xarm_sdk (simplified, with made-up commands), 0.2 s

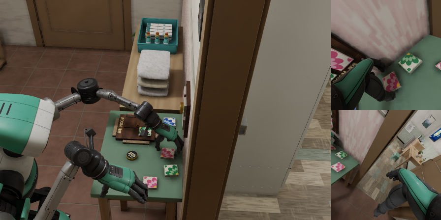R 536 -253 284, 0 0 -100, 100 0 0, 96, tips 15 -12 123, 21 106 124, 4 106 125, -13 107 122, -28 104 102. L 706 144 36, 2 -1 -100, -98 18 -2, 69, tips 15 -4 124, 24 -89 125, 7 -88 126, -10 -40 66, -22 -39 59. Base. Camera 590 -869 1138, 7 75 -65, 100 -6 3
right.set_servo_cartesian([535.5, -253.4, 284.4, -179.9, 0.0, 90.0])
right.set_gripper_position(850)
right.move_thumb(14.9, -12.0, 123.1)
right.move_index(21.1, 105.6, 124.2)
right.move_middle(3.9, 106.3, 125.3)
right.move_ring(-12.5, 106.7, 121.6)
right.move_little(-28.1, 104.3, 102.2)
left.set_servo_cartesian([706.3, 144.2, 35.7, -178.6, -0.1, -100.5])
left.set_gripper_position(611)
left.move_thumb(14.9, -4.5, 124.4)
left.move_index(23.9, -88.6, 125.3)
left.move_middle(6.6, -88.3, 125.5)
left.move_ring(-9.6, -40.4, 65.6)
left.move_little(-21.6, -39.4, 59.1)
base.move(0.0, 0.0, 0.0)

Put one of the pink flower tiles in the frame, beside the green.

right.set_servo_cartesian([535.3, -253.4, 284.5, -180.0, 0.0, 90.0])
left.set_servo_cartesian([705.3, 144.8, 35.2, -178.6, 0.0, -100.5])
left.set_gripper_position(614)
left.move_thumb(15.3, -3.8, 124.4)
left.move_index(23.9, -88.8, 125.3)
left.move_middle(6.6, -88.5, 125.5)
left.move_ring(-9.7, -40.4, 65.5)
left.move_little(-21.4, -39.3, 58.9)
base.move(0.1, -0.1, 0.0)
